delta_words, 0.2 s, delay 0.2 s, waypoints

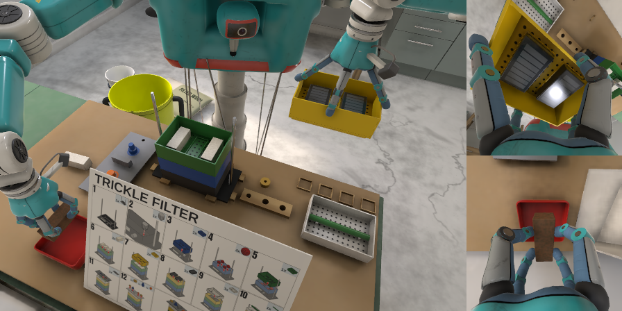R -360 567 284, 1 100 0, 41 0 -91, 41, tips 0 -27 123, 27 0 123, 0 27 122, -27 0 123. L 238 347 473, 0 100 -1, -47 -1 -88, 114, tips 0 64 124, 93 0 112, 0 -64 124, -90 0 114. Base. Camera 702, 4 76 65, 100 -5 0

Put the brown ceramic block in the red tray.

R left 6 down 15 near 4 tipnear 1 cw 1 tipleft 1 close 14t500510497i484499494m500485495r516499494 L up 1 away 1 tipaway 0 close 14t500467499i495500504m500549495r505500504 B500500500
